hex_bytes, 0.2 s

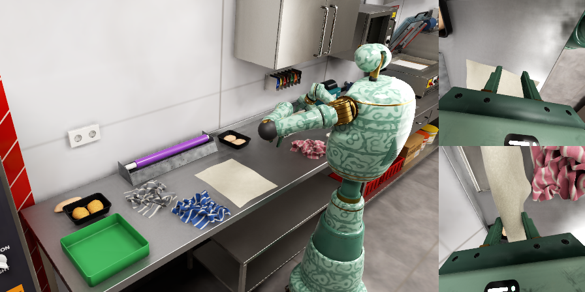R 499 876 2009, -32 88 36, 58 48 -66, 40. L 325 928 1742, -11 99 13, 66 17 -73, 41. Base. Camera 1105, 1 48 88, 100 -3 0

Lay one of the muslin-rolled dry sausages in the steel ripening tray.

800800800800800800AA38008008008008008009FD8027F27FF
